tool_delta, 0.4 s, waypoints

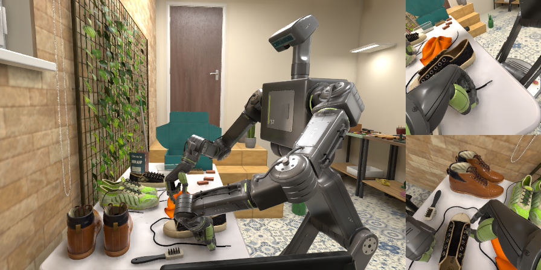R -84 359 879, 20 89 -40, -98 20 -4, 5, tips 15 32 125, 15 61 126, 6 43 74, -10 40 66, -22 39 60. L 44 470 757, 34 94 -1, -3 1 -100, 0, tips 17 -37 106, 19 -52 108, 6 -43 74, -10 -40 66, -21 -39 60. Base. Camera 467, 0 13 99, 100 -2 0

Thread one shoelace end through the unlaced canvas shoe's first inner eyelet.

R500500500500500500499t500500500i500501500m500500500r500500500l500500501 L500500500500500500501t500496500i500503499m500500500r500500500l500500500 B500500500
